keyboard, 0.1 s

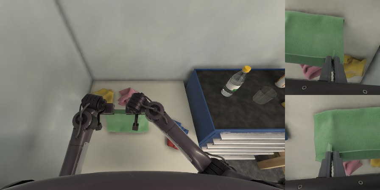R -22 643 339, 0 95 30, -100 0 0, 4. L -190 640 339, 1 95 30, -100 1 1, 4. Base. Head 0 54. Camera 1643, 0 81 58, 100 0 0

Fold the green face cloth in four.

R> f7 w6 x4 L> f6 w7 k1 x4
